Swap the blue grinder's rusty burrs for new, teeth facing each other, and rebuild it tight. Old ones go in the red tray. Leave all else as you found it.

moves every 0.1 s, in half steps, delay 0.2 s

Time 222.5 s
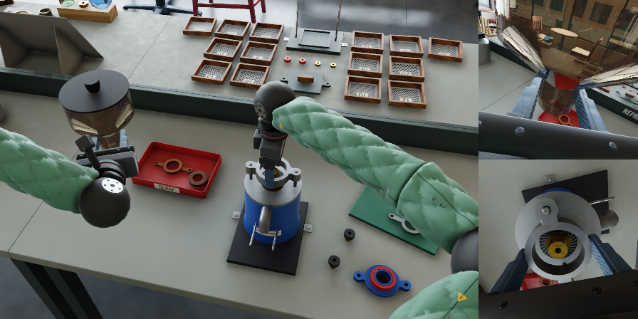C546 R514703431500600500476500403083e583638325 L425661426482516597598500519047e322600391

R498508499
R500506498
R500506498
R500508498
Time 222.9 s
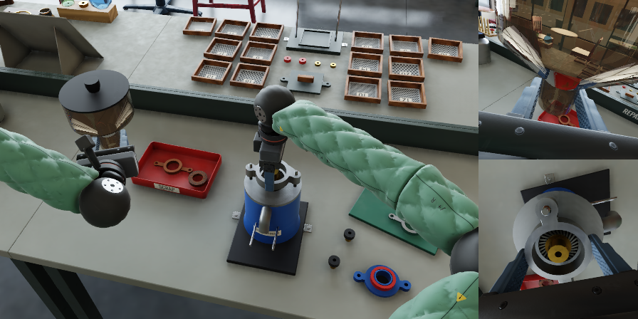C546 R514705431500600500476500403083e583639325 L425661426482516597598500519047e322600391

R497508497
R499508496
R500506498
R500508498
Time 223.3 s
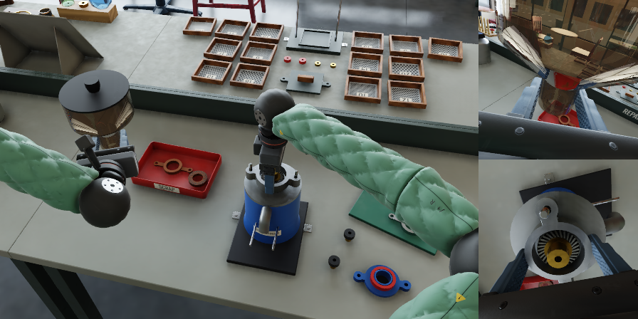C546 R514708431500600500476500403083e583641325 L425661426482516597598500519047e322600391

R498506499
hold
hold
R500498498500500500519
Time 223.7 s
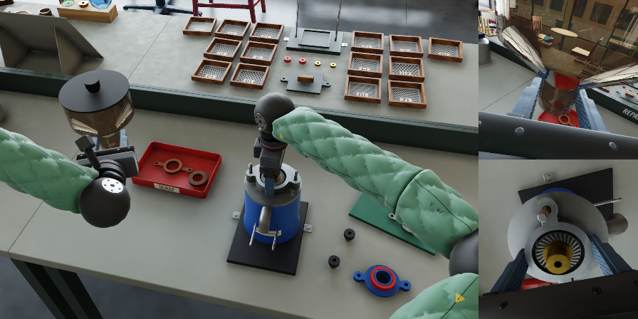C546 R514710431500600500476500403083e583641326 L425661426482516597598500519047e322600391

hold
hold
hold
hold
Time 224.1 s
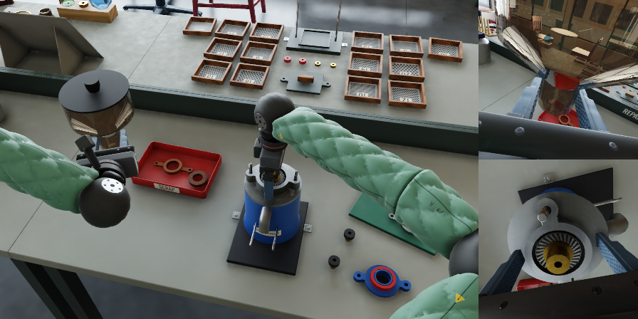C546 R514710431500600500476500403102e583641326 L425661426482516597598500519047e322601391

R500478498
R500454498e489482507
R498424499
R499406496
R511414495500504500500
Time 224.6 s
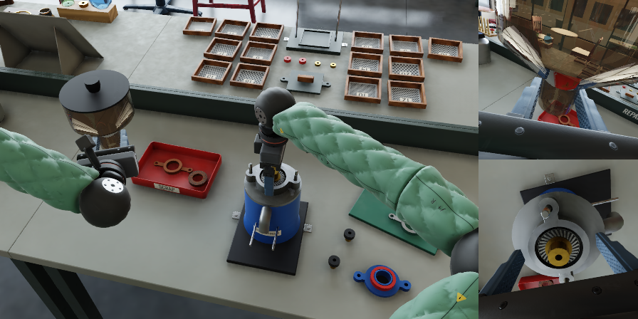C546 R514702431500600500476500403102e582637325 L425661426482516597598500519047e322600391

R530434495500506500500
R558464493500508500500
R582486491500508500472e520506473
R600500487500510500500e525510467
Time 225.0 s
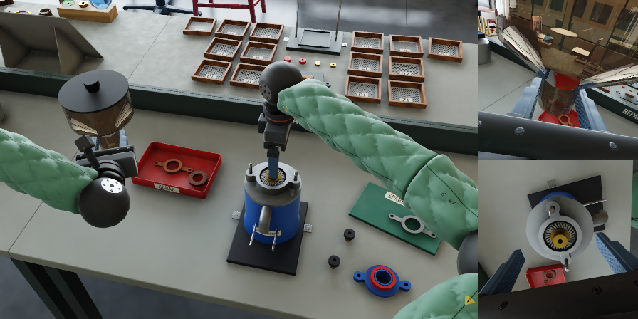C546 R522688430500600500472500404102e584633321 L425661426482516597598500519047e322601391

R607504485500510500500
R607510485500510500500
R607520485500510500500
R604534486500512498500
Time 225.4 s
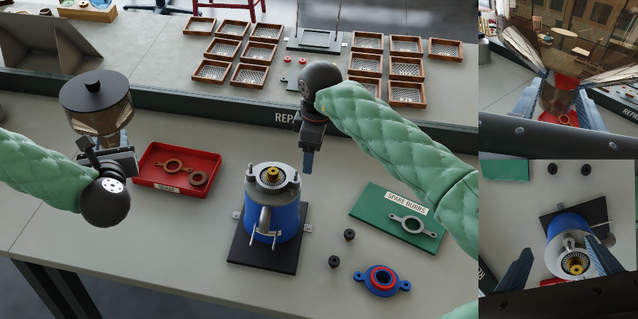C546 R544690428499600500465500406074e591636311 L425661425482516597598500519047e321601391

R596546488500512498500e520530479
R588556490500510498500e517532484
R584564489500510500500e517538486
R582566489502510500500e516542490
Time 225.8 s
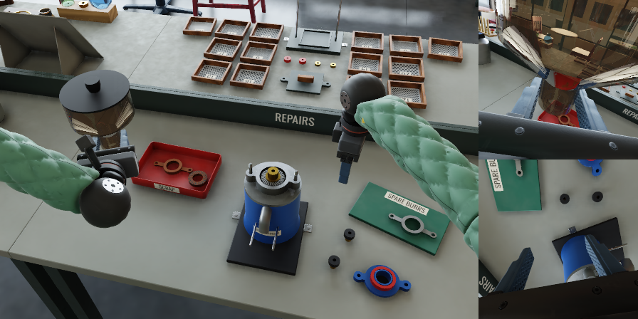C546 R562699426500600500458500409074e596642304 L425661425482516597598500519047e321601391

R584568489502510500500e514540491
R582566489500510500500e510538498
R584568491500510498500e508538498
R580566492501510498500e507538503
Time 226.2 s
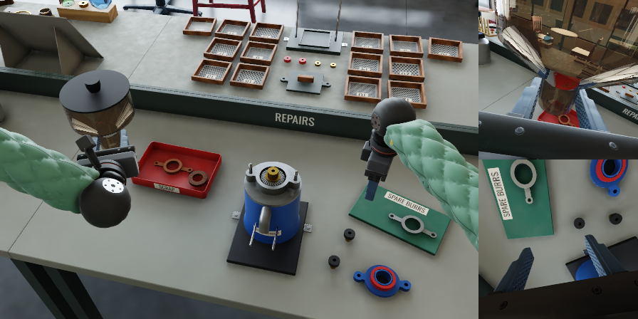C546 R582716424499600500451499413074e600649299 L425661425482516597598500519047e321601391

R582568489500510500500e506540501
R580564490500510500500e503536505
R577564488500510500500
R564550491501508498500
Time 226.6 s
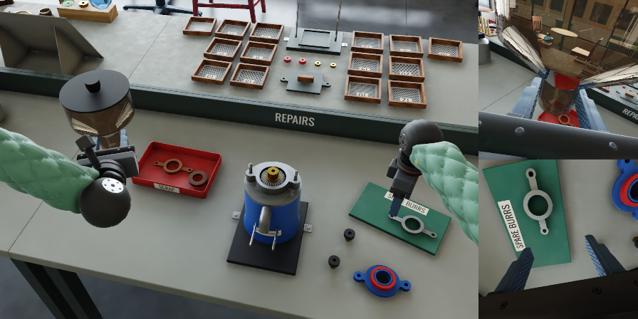C546 R597729422499600500446499416074e603656296 L425661425482516597598500519047e321601391

R548536493501506498500
R524518496
R507504496500502500500
R498496499
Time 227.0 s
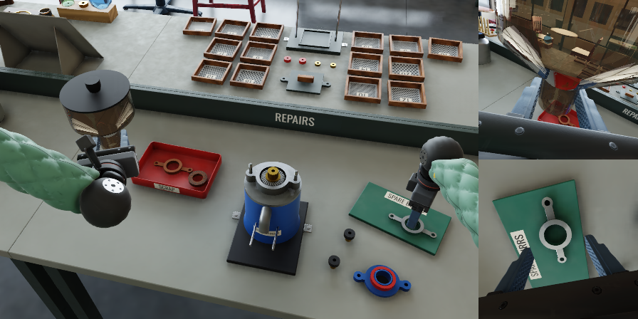C546 R608738421500600500442500418074e604660296 L425661425482516597598500519047e321601391

hold
hold
hold
R497512503
R495530505
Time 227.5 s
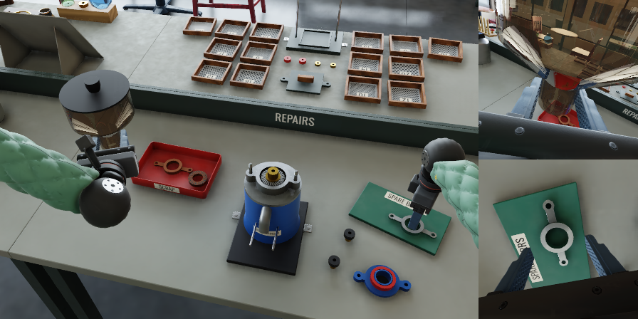C546 R608738421500600500442500419074e604660296 L425661425482516597598500519047e321601391

R495540505500498500500
R499538502
R498534500
R498528499
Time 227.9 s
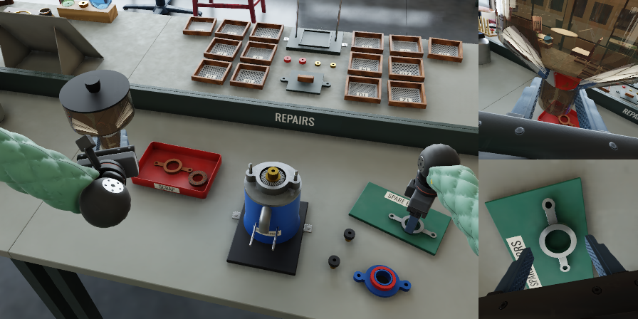C546 R607747423499600500442500418074e603664298 L425661426482516597598500519047e321601391

R497518497
hold
hold
hold
